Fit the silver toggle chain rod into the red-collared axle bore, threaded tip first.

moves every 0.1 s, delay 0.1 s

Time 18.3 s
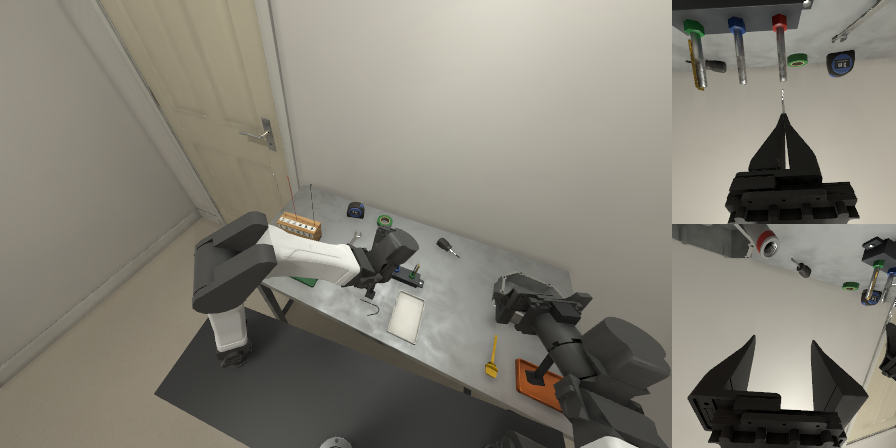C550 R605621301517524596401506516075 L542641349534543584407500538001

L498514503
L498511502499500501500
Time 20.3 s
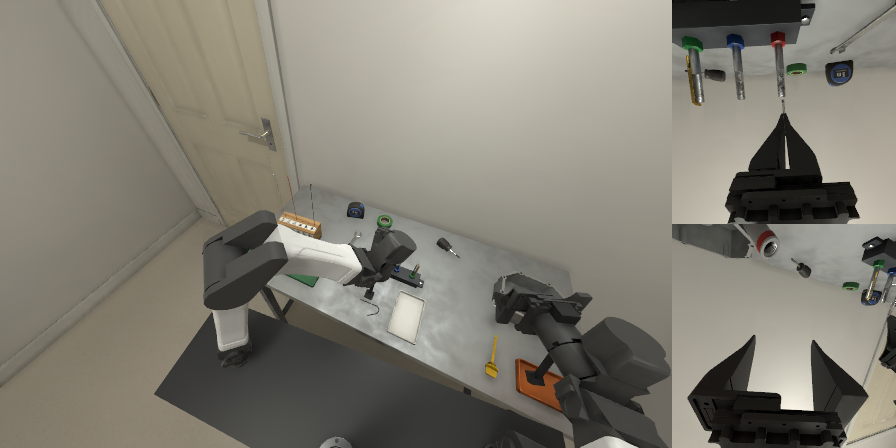C550 R605621301517524596401506516075 L541645350533545583407500537001

hold
hold
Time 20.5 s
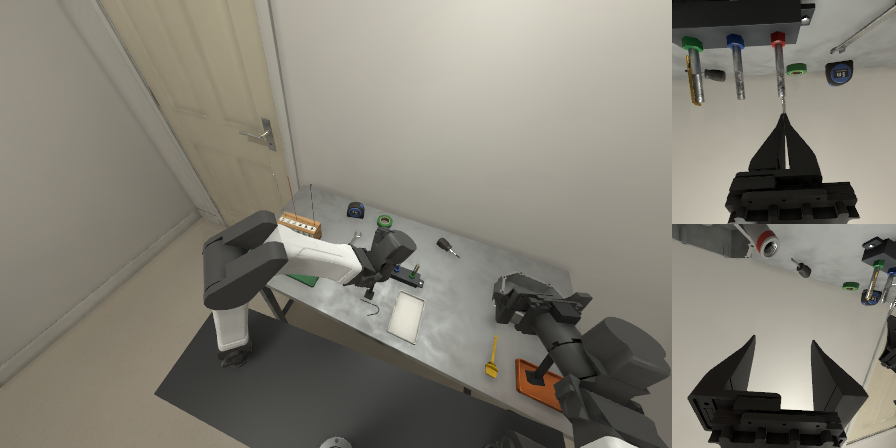C550 R605621301517524596401506516075 L541645350533545583407500537001

hold
hold
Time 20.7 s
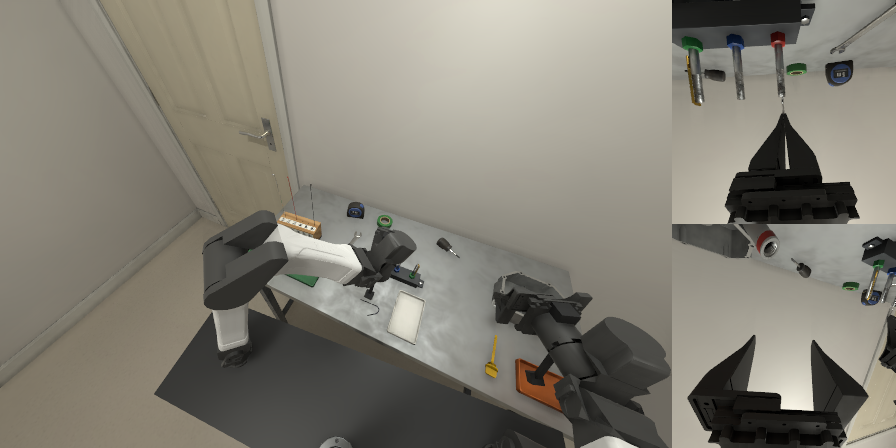C550 R605621301517524596401506516075 L541645350533545583407500537001

hold
hold
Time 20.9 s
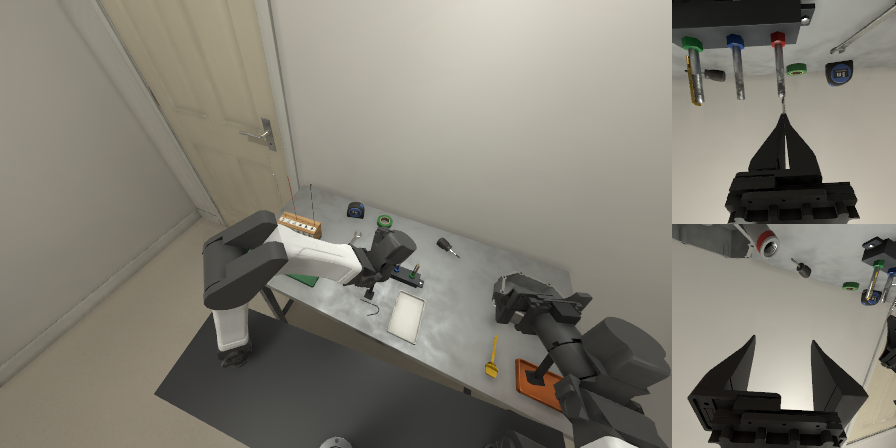C550 R605621301517524596401506516075 L541645350533545583407500537001

hold
hold
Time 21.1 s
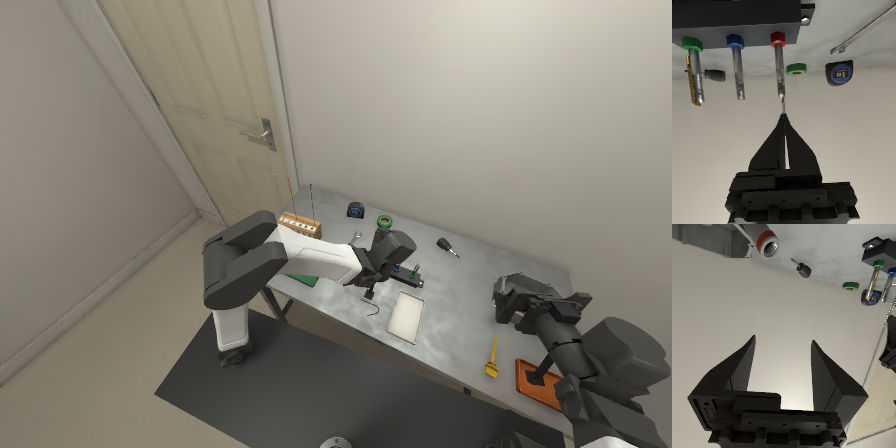C550 R605621301517524596401506516075 L541645350533545583407500537001

hold
hold
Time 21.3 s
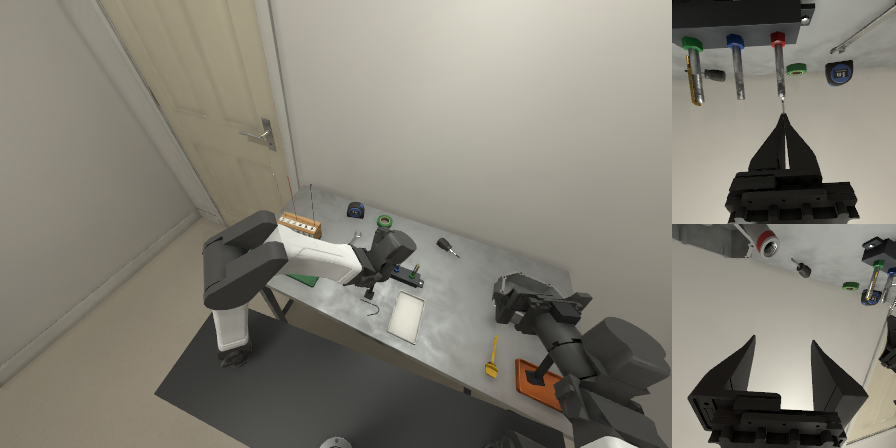C550 R605621301517524596401506516075 L541645350533545583407500537001

hold
hold
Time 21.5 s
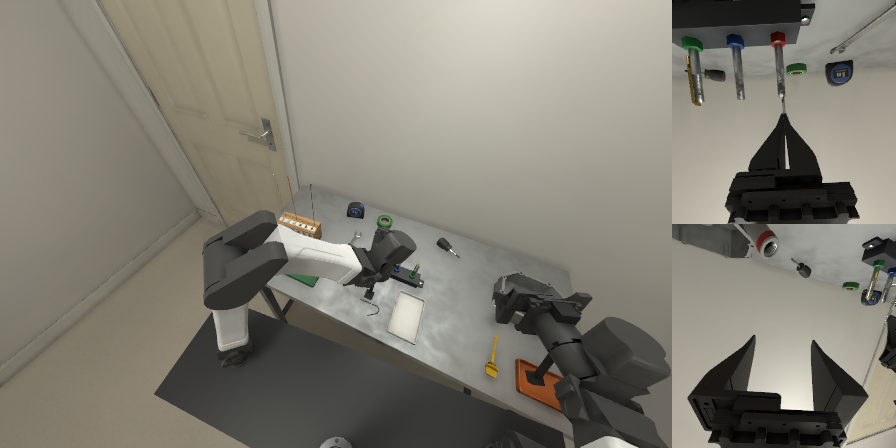C550 R605621301517524596401506516075 L541645350533545583407500537001

hold
hold
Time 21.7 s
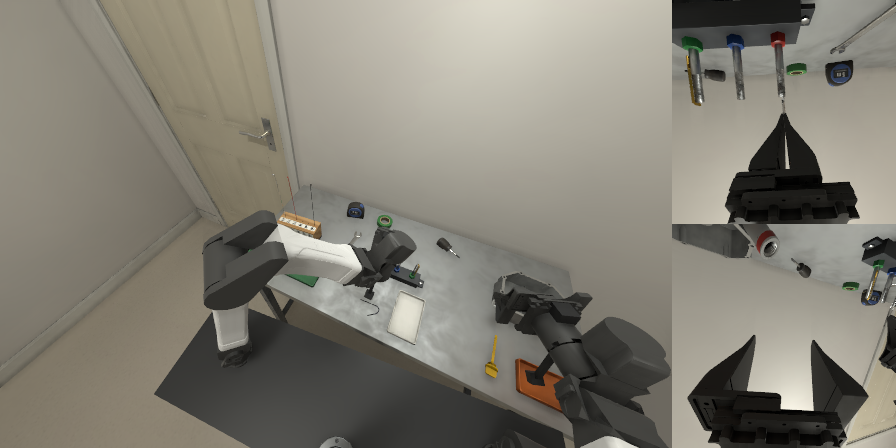C550 R605621301517524596401506516075 L541645350533545583407500537001

L500506498
L500507497
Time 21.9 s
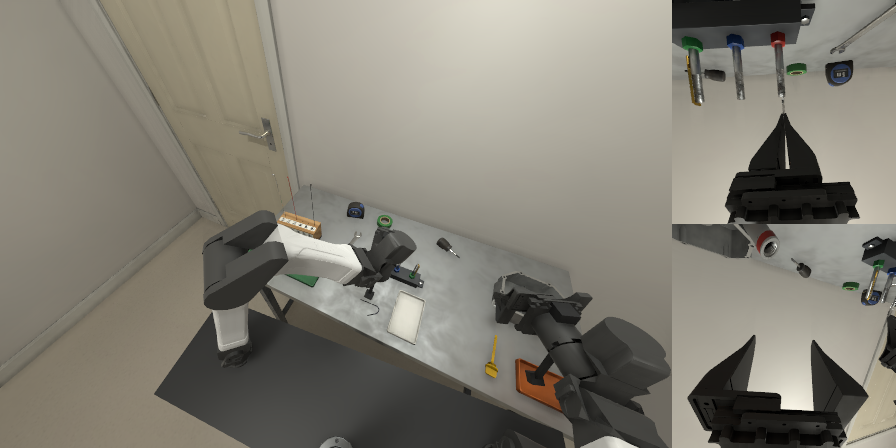C550 R605621301517524596401506516075 L541645350534545583407500538001

L499507498
L499506498
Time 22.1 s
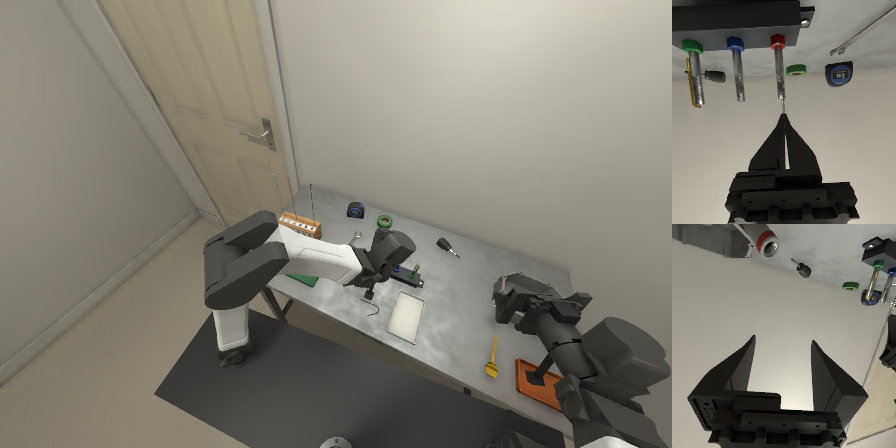C550 R605621301517524596401506516075 L541646350534545583407500538001

L499508498
L499508498
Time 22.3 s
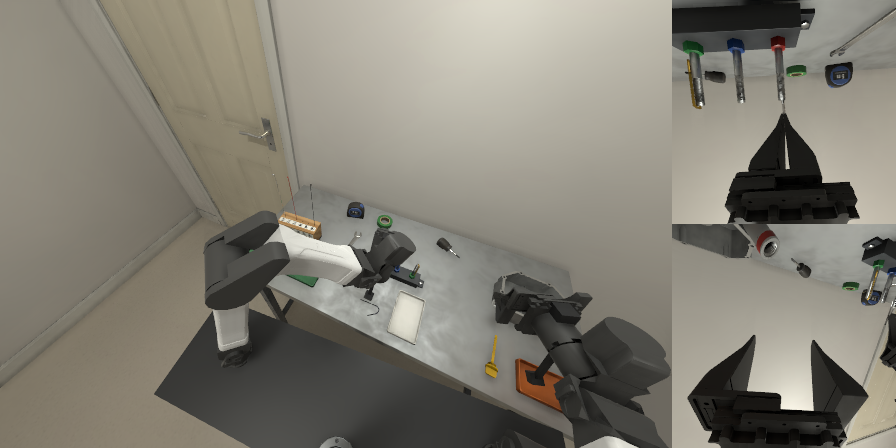C550 R605621301517524596401506516075 L541647350534545583407500538001

L499507498
hold
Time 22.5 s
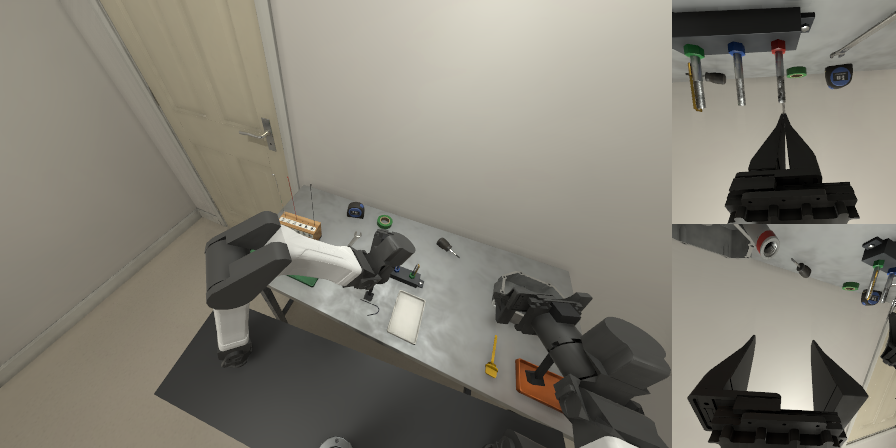C550 R605621301517524596401506516075 L541648349534545583407500538001

hold
L499506498503500500500
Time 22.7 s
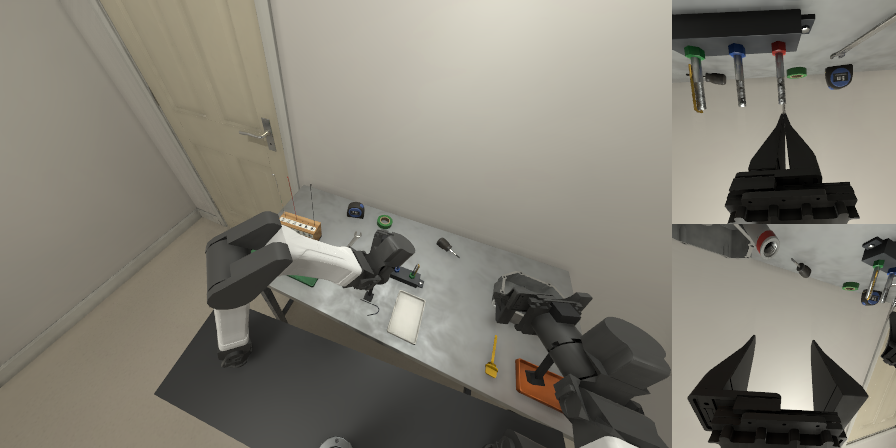C550 R605621301517524596401506516075 L541648349534545583407500538001

L498507497506500499500
L498508497507500499500
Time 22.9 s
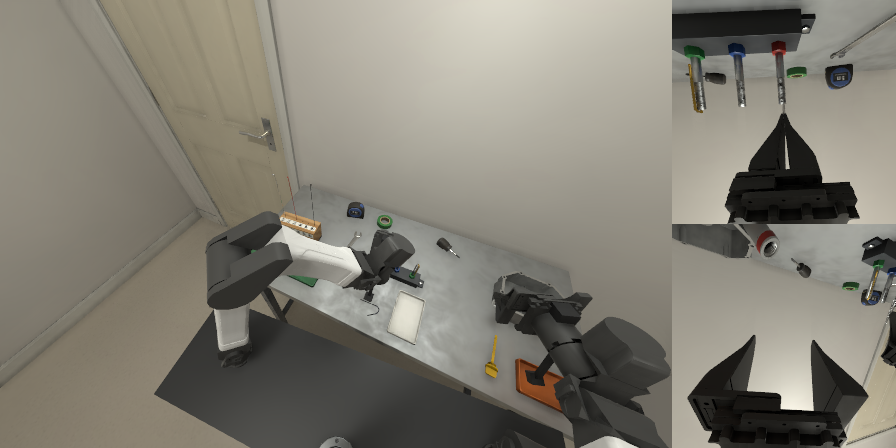C550 R605621301517524596401506516075 L541648349534544583407500538001

L498508497506500500500
L498509497505500500500
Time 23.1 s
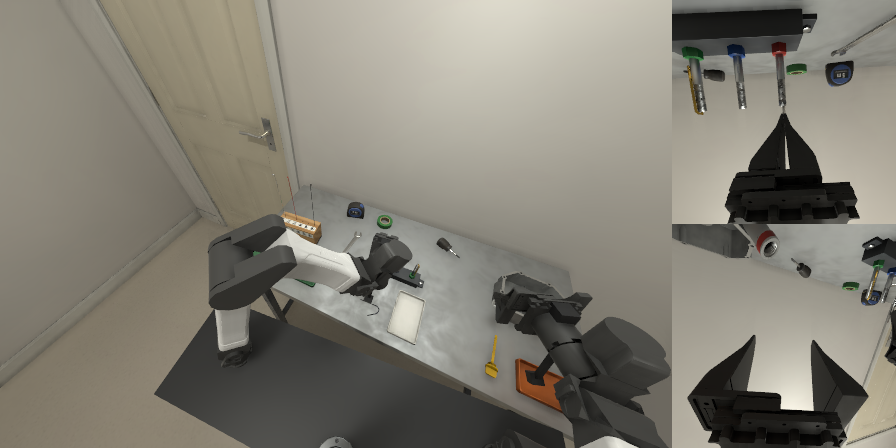C550 R605621301517524596401506516075 L541649349535538586407500538001

L497508497
L497507498502501501500
